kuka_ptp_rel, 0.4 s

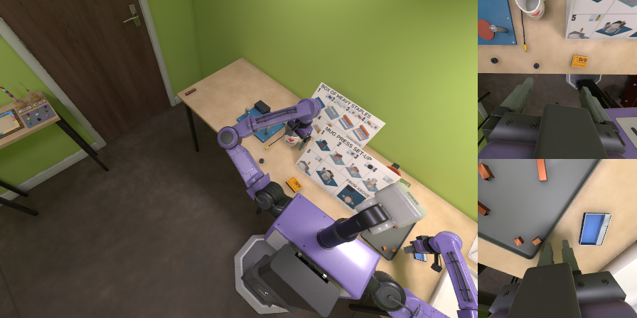R joints 119 87 55 119 -61 -101 24, 412 -388 60, 0 -1 -100, 63 -78 1, 21. L joints 154 75 60 117 -4 -145 86, 369 330 310, 0 0 -100, -26 -97 0, 94. Torso joints 666. Base. Camera -278 152 1145, 40 31 -86, 67 -74 5

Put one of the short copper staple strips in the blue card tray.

R: PTP_REL {A1 -0.54, A2 -0.79, A3 -1.60, A4 11.34, A5 -3.20, A6 2.10, A7 3.89}
L: PTP_REL {A1 -0.07, A2 -0.08, A3 0.02, A4 -0.04, A5 -0.05, A6 0.08, A7 -0.05}
